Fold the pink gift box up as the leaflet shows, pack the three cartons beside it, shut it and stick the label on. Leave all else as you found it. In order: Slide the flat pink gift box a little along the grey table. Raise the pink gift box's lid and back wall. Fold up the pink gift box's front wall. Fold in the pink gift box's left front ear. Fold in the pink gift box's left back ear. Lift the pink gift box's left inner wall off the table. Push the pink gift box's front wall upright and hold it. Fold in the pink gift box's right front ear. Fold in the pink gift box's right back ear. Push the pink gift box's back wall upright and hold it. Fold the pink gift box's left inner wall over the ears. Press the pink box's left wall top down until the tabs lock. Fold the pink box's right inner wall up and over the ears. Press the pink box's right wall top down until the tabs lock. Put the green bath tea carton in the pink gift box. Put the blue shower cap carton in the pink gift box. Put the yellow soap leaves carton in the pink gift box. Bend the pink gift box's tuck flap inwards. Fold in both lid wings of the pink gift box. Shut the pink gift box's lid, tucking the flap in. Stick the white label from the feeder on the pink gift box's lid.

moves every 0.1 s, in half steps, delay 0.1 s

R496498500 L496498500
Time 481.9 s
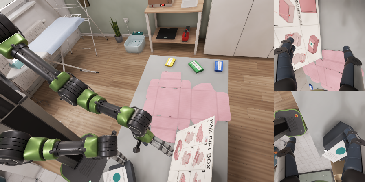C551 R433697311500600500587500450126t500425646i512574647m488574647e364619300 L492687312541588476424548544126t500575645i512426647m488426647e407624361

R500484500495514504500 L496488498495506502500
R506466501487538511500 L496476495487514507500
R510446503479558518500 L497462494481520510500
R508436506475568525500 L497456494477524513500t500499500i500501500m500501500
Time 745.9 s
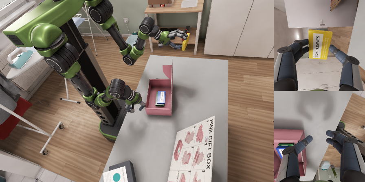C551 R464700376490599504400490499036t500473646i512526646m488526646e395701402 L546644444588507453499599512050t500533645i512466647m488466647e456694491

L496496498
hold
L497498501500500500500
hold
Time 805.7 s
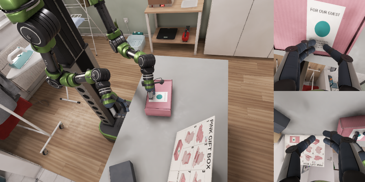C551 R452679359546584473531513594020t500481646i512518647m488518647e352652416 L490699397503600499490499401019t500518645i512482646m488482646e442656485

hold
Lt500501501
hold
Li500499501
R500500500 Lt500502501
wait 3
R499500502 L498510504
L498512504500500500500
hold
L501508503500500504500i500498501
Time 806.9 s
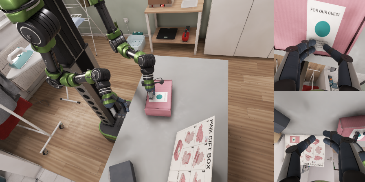C551 R452679359546584473531513594020t500481646i512518647m488518646e352652416 L490699397503600499490499401019t500518645i512483646m488483646e442656486

L501494503501502512500t500503501m500499500
Rt500497500i500503500m500503500 L503476504503506520500t500506501i500495501m500496501
L505460507503508533500
Rt500496500i500504500m500504500 L508448515504508545500t500503500i500496500m500496500
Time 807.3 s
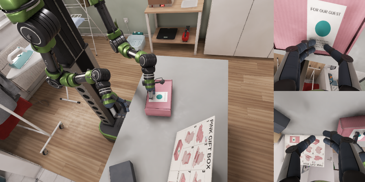C551 R452679359546584473531513594020t500481646i512518647m488518646e352652416 L490699398498600499489499401022t500521646i512481647m488482646e443656485

R499500502t500497500i500504500m500504500 L510450528502508553500t500502499i500497499m500497499
Rt500496500i500504500m500504500 L512454538495510556500m500497499
R499500502499500502500t500496500i500505500m500505500 L512462547488508557500t500503499i500496499m500496500
L510466555481506558500t500503500i500496500m500496500
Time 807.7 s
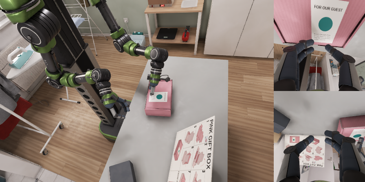C551 R453679359546584473531513594029t500476646i512523647m488522647e352652416 L491690401470595501484496401030t500524646i512477647m488478646e453653480

Rt500495500i500505500m500505500 L507472560474500559500t500505500i500495500m500495500
L504478565469496558500i500496500m500495500
Rt500495500i500505500m500505500 L500484570463488557500t500505500i500495500m500494500
L499488572461484556500t500504500i500496500
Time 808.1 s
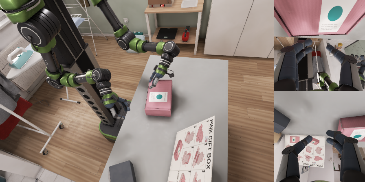C551 R453679359546585473531513594039t500471646i512528647m488528647e352652416 L492685410440579489487477403039t500529645i512472646m488473646e458652485

Rt500495500i500505500m500505500 L498490573460478556500t500505500i500495500m500495500
L495490574459474553500t500504500i500496500m500496500
R499498502i500503500m500504500 L495492574459470553500
Rt500498500i500502500m500502500 L493492569461470549500
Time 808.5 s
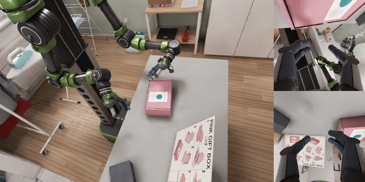C551 R453679359546585473531513594049t500466646i512532647m488532647e352652416 L492683422421551465510454412049t500534645i512468646m488467646e456655494

R496498503 L495494549472478535500
R497498501
hold
hold
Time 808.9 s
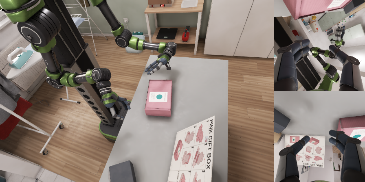C551 R453679359546585473531514594052t500465646i512534647m488534647e352652416 L491681431419525447533444424052t500535645i512466646m488466646e451657500

hold
hold
hold
R496498503
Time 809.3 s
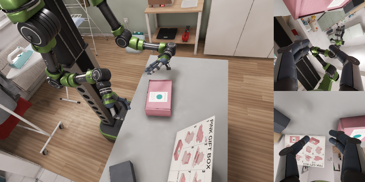C551 R453679359546585473531514594052t500465646i512534647m488534647e352652416 L491681430419524447533444424052t500535645i512466646m488466646e451657500

L497500501
L497500501
R497498501
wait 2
R497500501 L508472524497500501500t500502500i500498500m500498500
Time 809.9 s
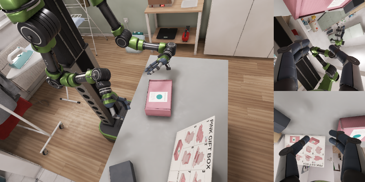C551 R452679359546585473531514594052t500465646i512534647m488534647e352652416 L491681430419524447533444424052t500535645i512466646m488466646e451657500

L518446548497502501500t500504500i500496500m500496500
L526428568497502501500
L522428570497504501500
L514450550
